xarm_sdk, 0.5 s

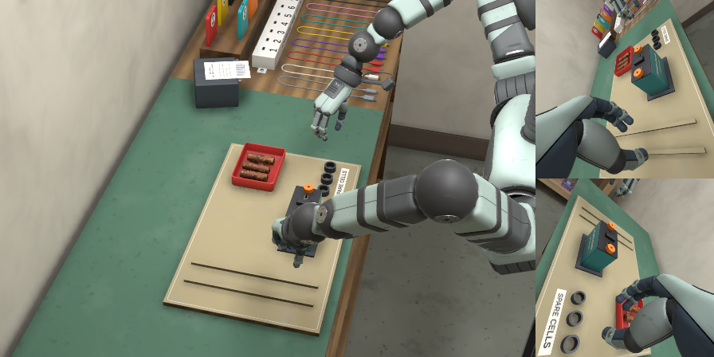R 463 -201 997, 0 0 -100, 59 81 0, 34, tips 12 16 104, 20 63 105, 6 63 105, -9 34 55. L 466 191 998, 1 0 -100, -56 83 0, 34, tips 13 -16 104, 20 -63 105, 5 -63 105, -8 -34 55. Base. Camera 265 1357 2236, 16 -73 -66, -97 -23 2
right.set_servo_cartesian([462.7, -201.2, 997.1, 179.9, 0.0, 144.1])
right.set_gripper_position(357)
right.move_thumb(12.0, 16.3, 104.0)
right.move_index(20.2, 62.7, 105.3)
right.move_middle(5.7, 62.9, 104.8)
right.move_ring(-8.8, 33.9, 54.9)
left.set_servo_cartesian([466.4, 191.0, 997.7, -179.8, 0.2, -145.7])
left.set_gripper_position(357)
left.move_thumb(12.5, -16.1, 104.2)
left.move_index(20.0, -62.6, 105.3)
left.move_middle(5.3, -62.6, 105.1)
left.move_ring(-8.2, -34.1, 55.1)
base.move(0.0, 0.0, 0.0)

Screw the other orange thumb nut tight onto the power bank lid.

right.set_servo_cartesian([463.8, -200.0, 997.4, 179.9, 0.0, 144.0])
right.set_gripper_position(359)
right.move_thumb(12.1, 16.1, 104.0)
right.move_index(20.3, 62.9, 105.3)
right.move_ring(-8.8, 33.8, 55.0)
left.set_servo_cartesian([466.3, 191.1, 997.7, -179.8, 0.2, -145.7])
left.set_gripper_position(356)
left.move_thumb(12.3, -15.9, 104.2)
left.move_index(20.0, -62.1, 105.2)
left.move_middle(5.3, -62.6, 105.0)
left.move_ring(-8.2, -33.8, 54.5)
base.move(-0.2, -0.1, 0.0)
